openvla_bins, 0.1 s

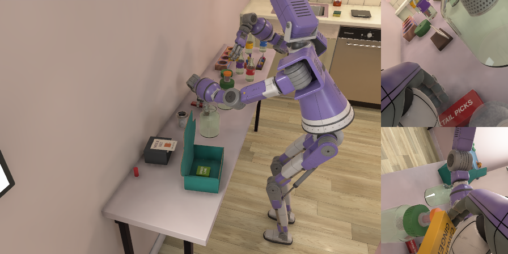R 250 -416 1897, -48 70 53, -8 57 -82, 80, tips 15 1 125, 21 95 126, 5 96 126, -12 91 122. L 58 -146 1969, -9 77 63, -41 55 -73, 51, tips 15 -14 124, 21 -80 126, 4 -80 126, -12 -80 122. Base. Camera 1023, -2 -82 -57

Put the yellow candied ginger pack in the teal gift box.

128 128 128 128 128 128 173 128 128 128 128 128 128 128 128 128 128 128 128 128 129 129 128 128 128 121 128 130 128 128 128 128 128 128 128 128 128 128 128 128 128
